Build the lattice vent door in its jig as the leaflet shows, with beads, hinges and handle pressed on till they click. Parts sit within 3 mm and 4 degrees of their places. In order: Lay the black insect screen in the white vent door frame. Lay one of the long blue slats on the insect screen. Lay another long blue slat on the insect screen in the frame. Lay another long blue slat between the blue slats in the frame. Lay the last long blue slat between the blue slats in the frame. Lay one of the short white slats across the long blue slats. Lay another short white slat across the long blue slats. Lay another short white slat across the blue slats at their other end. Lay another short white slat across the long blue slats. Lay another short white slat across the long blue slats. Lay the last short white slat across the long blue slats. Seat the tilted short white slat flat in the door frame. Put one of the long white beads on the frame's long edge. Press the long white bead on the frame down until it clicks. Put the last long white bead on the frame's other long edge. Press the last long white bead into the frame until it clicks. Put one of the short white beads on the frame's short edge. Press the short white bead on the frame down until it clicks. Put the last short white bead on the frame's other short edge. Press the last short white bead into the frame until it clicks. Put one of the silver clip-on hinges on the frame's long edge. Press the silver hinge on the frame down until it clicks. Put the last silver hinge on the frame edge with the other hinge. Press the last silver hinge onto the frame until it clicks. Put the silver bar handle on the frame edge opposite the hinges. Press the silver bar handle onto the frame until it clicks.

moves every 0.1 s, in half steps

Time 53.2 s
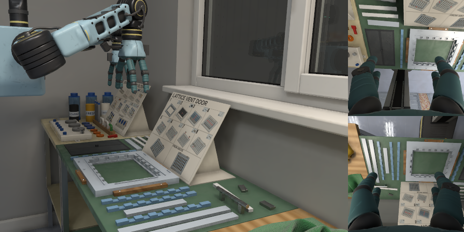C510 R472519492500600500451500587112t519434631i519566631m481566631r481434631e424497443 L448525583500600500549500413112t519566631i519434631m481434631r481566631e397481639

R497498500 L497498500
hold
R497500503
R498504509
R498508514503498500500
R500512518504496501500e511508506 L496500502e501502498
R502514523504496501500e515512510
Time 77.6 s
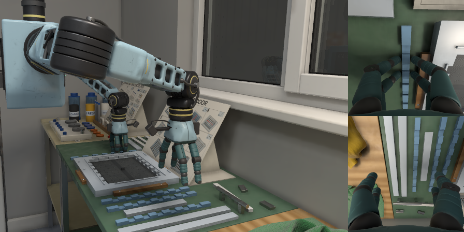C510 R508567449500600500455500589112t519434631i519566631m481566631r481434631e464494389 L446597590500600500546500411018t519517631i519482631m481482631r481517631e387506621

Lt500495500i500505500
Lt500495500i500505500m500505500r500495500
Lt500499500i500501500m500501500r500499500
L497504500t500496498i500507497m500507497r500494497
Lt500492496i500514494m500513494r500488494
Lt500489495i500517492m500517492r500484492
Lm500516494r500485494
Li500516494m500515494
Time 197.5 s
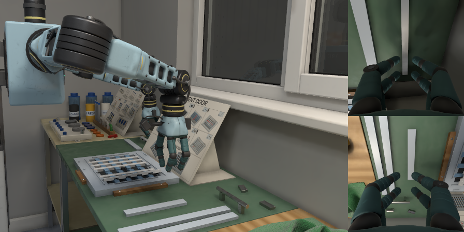C510 R503567463500600500455500589021t519481631i519519631m481519631r481481631e460492402 L480587628506600504589493546024t519520631i519480631m481479631r481520631e403511625

L510498488491500514500
L503502497m500501500
Lr500499500
L497502500t500499500i500501500
hold
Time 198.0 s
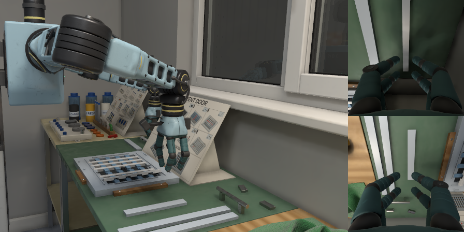C510 R503567463500600500455500589021t519481631i519519631m481519631r481481631e460492402 L482587627499600500589501546024t519520631i519480631m481480631r481520631e408512622

Lm500501500r500499500
hold
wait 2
L497518500
L497534500
L496546499
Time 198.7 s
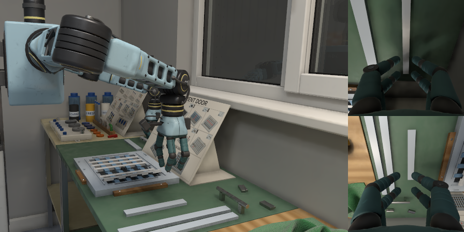C510 R503567463500600500455500589021t519481631i519519631m481519631r481481631e460492402 L482591627499600500589501546023t519519631i519481631m481481631r481519631e408513621

L497544500
L498536499
L497528500
hold
L497506500
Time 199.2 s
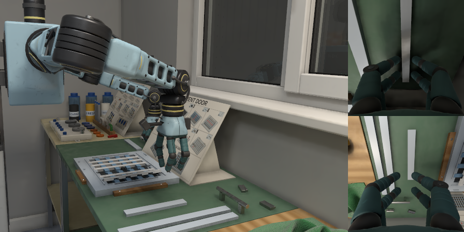C510 R503567463500600500455500589021t519481631i519519631m481519631r481481631e460492402 L482597627500600500589500546023t519519631i519481631m481481631r481519631e410517619

hold
hold
Lt500495500i500505500m500504500r500495500
hold
Lt500495500i500505500m500504500
Lt500495500i500505500m500504500r500495500
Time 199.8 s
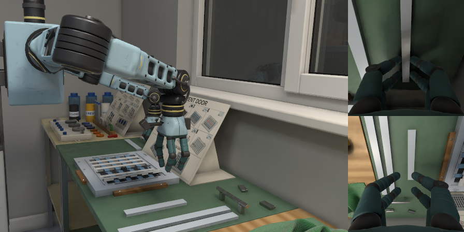C510 R503567462500600500455500589021t519481631i519519631m481519631r481481631e460492402 L482597627500600500589500546014t519514631i519484631m481484631r481515631e410517619

Lt500499500i500501500m500504500r500495500
Lm500500501r500499500
Lt500496498i500508497m500506497r500494497
Lt500491497i500514495m500512495r500488495
Lt500489496i500518493m500516493r500484493
Li500516493
Lt500490496
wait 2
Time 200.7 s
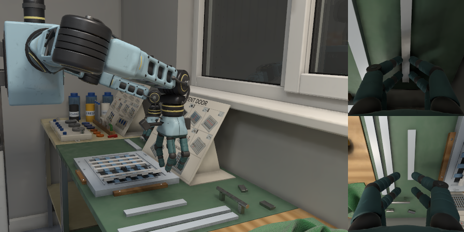C510 R503567462500600500455500589021t519481631i519519631m481519631r481481631e460492402 L482597627500600500589500546011t519513631i519486631m481486630r481513631e410517618

L497488500
L496474499
L485454493500504500500
L469444484498512499500
L439452467498524499500
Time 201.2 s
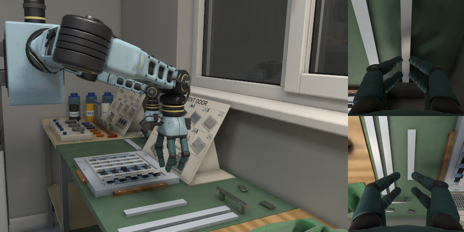C510 R503567463500600500455500589021t519481631i519519631m481519631r481481631e460492402 L479590625500600500591500542011t519513631i519486631m481486630r481513631e406514622

L410468451497536497500e418472552
L390484432494548498500
L380494416494554498500
L379498402494556498500
L385500391494556498500
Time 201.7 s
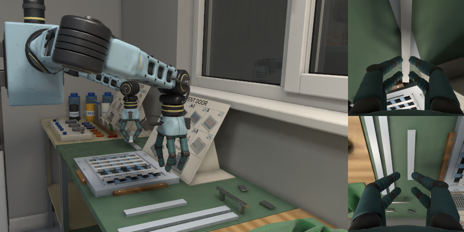C510 R503567463500600500455500589021t519481631i519519631m481519631r481481631e460492402 L454587607503600498600497505011t519513631i519486631m481486630r481513631e385509632

L397500380493558496500
L410500371493558496500
L426500361494558495500
L442498353495558496500e533520491
L462498349497558495500e569526479
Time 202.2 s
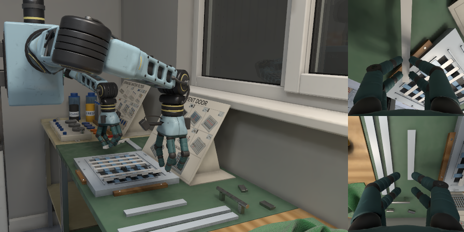C510 R502567463500600500455500589021t519481631i519519631m481519631r481481631e460493402 L439587580505600493594493465011t519513631i519486631m481486630r481513631e381511632

L482498347495556493500
L500500344496556492500
L514500345496556492500
L527498351498556490500
L537498359498554490500
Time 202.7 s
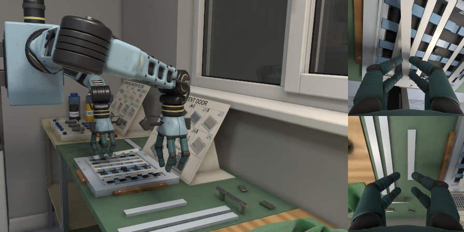C510 R503567463500600500455500589021t519481631i519519631m481519631r481481631e460492402 L440587542507599489566487426011t519513631i519486631m481486630r481513631e406520620

L539502379498546490500
L535506402496538492500e570508425
L527514434497526495500
L517520457497518495500
L508518481
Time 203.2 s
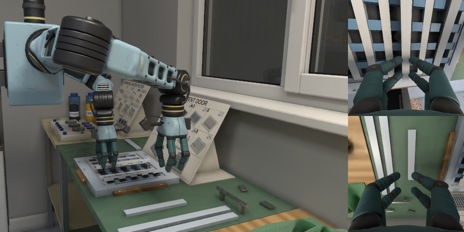C510 R503567462500600500455500589021t519481631i519519631m481519631r481481631e460492402 L447590524508599486545484412011t519513631i519486631m481486630r481513631e421523604

L502512494
L500506500
hold
hold
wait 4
L497502500
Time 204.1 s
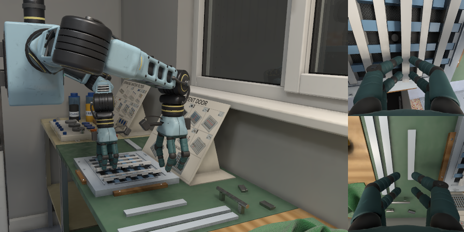C510 R503567462500600500455500589021t519481631i519519631m481519631r481481631e460492402 L448591524509599485545483412011t519513631i519486631m481486630r481513631e421524604

L499506502
L500508500
L497508500
L494504498
L494502501499500502500
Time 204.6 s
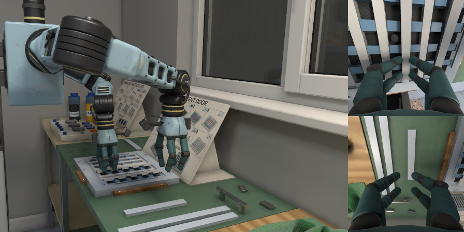C510 R503567462500600500455500589021t519481631i519519631m481519631r481481631e460492402 L448593523509599486545483412011t519513631i519486631m481486630r481513631e421524603

L496502502
hold
L497502503502500501500
L499506502509500505500
L500508497516500508500
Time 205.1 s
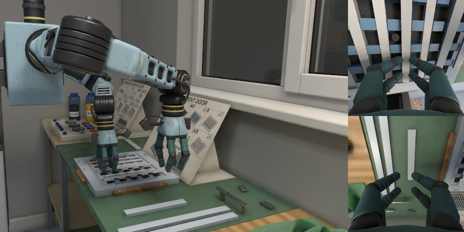C510 R503567462500600500455500589021t519481631i519519631m481519631r481481631e460492402 L448593524508599486545484412011t519513631i519486631m481486630r481513631e421525603

L500510497522500511500
L501508496524500512500
L500504497
hold
hold
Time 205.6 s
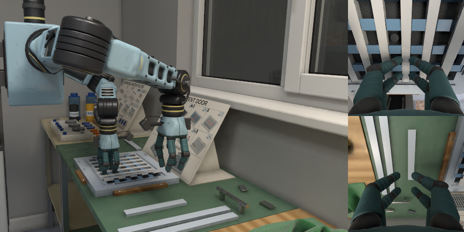C510 R503567462500600500455500589021t519481631i519519631m481519631r481481631e460492402 L448595523500600500546500411011t519513631i519486631m481486630r481513631e426524595

Lt500491496i500514494m500514494r500487494
Lt500496499i500506498m500506498r500494498
Lt500501500i500499500m500499500r500501500
Lt500503500i500497500m500497500r500503500
Lt500504500i500496500m500496500r500504500
hold
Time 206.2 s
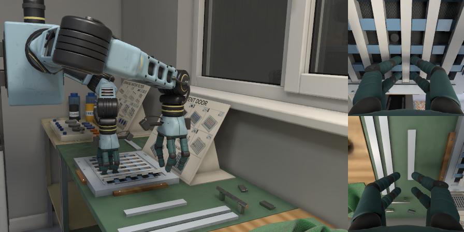C510 R503567462500600500455500589021t519481631i519519631m481519631r481481631e460492402 L448595523500600500546500411017t519516631i519483631m481483631r481516631e426524595

Lm500499500
hold
Lt500501500
Li500499500
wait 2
R491502511498500499500 L499486502
R480506525497500497500 L497472503
R463514550491500495500 L493458515
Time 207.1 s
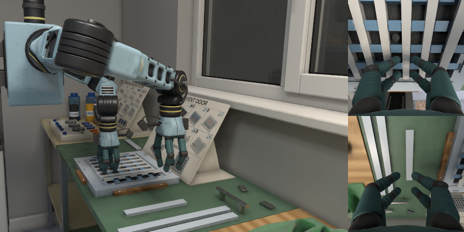C510 R501568464501600499455501589021t519481631i519519631m481519631r481481631e461494403 L448593523500600500546500411021t519518631i519481631m481482631r481518631e426523595

R447520573488502493500 L489454532t500501500m500499500r500501500
R432526594485502490500 L482458566
R425530606483502489500 L473468598
R419532613483502489500 L463474626502500501500
R418532614482502487500 L459474640
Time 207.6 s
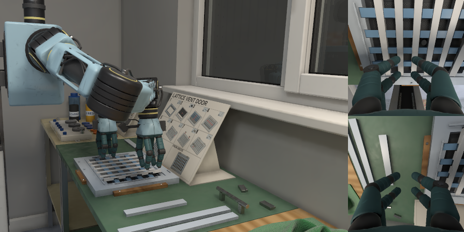C510 R485575486508599486457516589021t519481631i519519631m481519631r481481631e472515416 L443584542501600500546499411022t519519631i519481631m481481631r481519631e419517611

R418530611482502487500e548604639 L457472649
R420528608483500489500e546570648 L456472650
R430526593485500490500e542536637 L456472653
R445522576488500493500e533514616 L456472653
R462514552491500495500e522502583 L456470650
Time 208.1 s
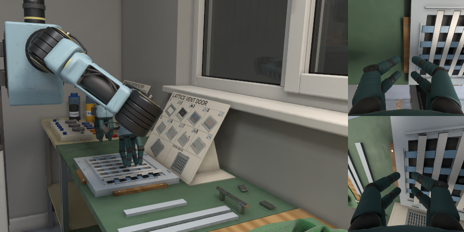C510 R470581508516595473460531586021t519481631i519519631m481519631r481481631e482531446 L433577577501600500546499411022t519519631i519481631m481481631r481519631e388506632

R474508531e513496553 L457470649
R486506514e510492526 L457470649
R495506503e508490509 L458472650
Re507488504 L457472649
R500502497 L459472643
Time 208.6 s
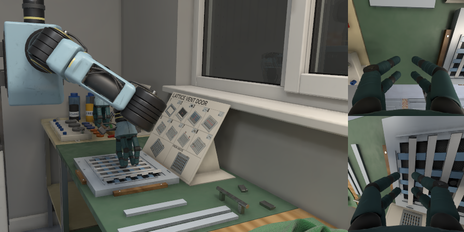C510 R468583511516595472460532586021t519481631i519519631m481519631r481481631e484529454 L423571610500600500546499411022t519519631i519481631m481481631r481519631e355498633

R498500499500500500500e509486505 L463476626
R498500499e509484505 L470480602
Re507486504 L480486571
L489490545
L495494522
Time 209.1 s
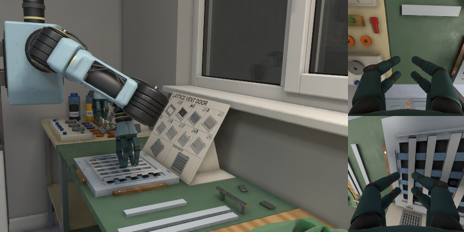C510 R468583511516595472460532586021t519481631i519519631m481519631r481481631e485527454 L418567629500600500546500411022t519519631i519481631m481481631r481519631e343496629

R500500497 L496496507
hold
hold
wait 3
R501500496 L501498496
hold
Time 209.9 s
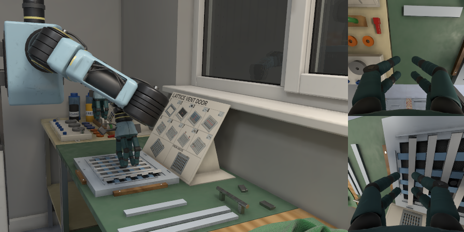C510 R468583511516595472460532586021t519481631i519519631m481519631r481481631e485527454 L418567630500600500546500411022t519519631i519481631m481481631r481519631e343496629

hold
hold
R513502506e508488506
R529508511e512480510
R538516516503502500500e512480510
R537524515
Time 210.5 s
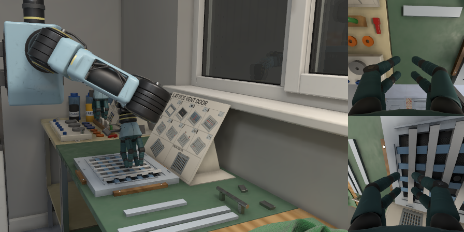C510 R472585512516595472460532586021t519481631i519519631m481519631r481481631e487524455 L418567630500600500546500411022t519519631i519481631m481481631r481519631e343496629

R524532509
R510538503
R501536498
R500528497
hold
